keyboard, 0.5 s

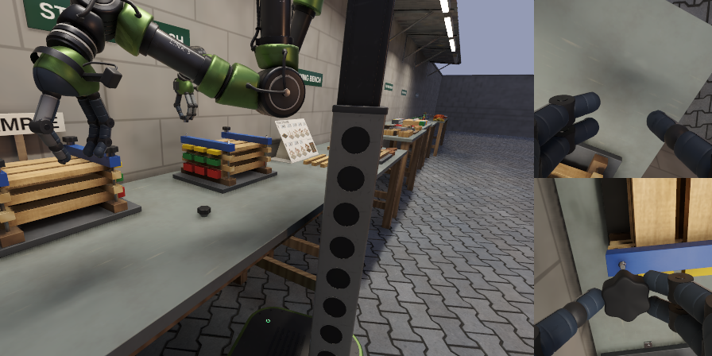R -336 88 1187, 2 100 -2, 81 -3 -59, 30, tips 0 -23 144, 12 24 147, -12 25 146. L -302 95 449, 0 100 0, -25 0 -97, 37, tips 0 28 145, 12 -26 146, -12 -27 147. Base. Camera 354, 1 28 96, 100 -4 0

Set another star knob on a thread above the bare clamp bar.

R> a1 f26 e1 l1 x15
